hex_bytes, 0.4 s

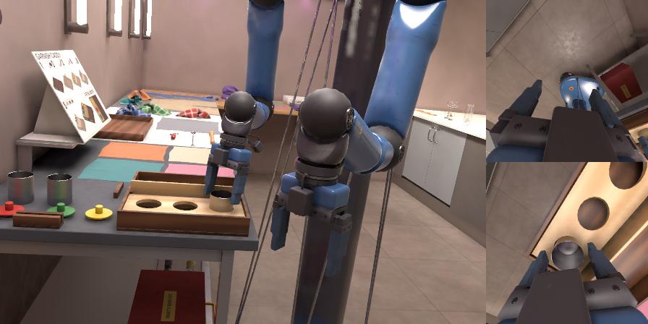R -17 357 996, -11 98 -13, -78 0 63, 78. L 129 302 607, 0 100 0, -74 0 67, 94. Base. Camera 1286, 3 26 97, 99 -10 0

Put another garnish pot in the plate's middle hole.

9D59F168F7EB80989F2A9800800800800800800000800800800
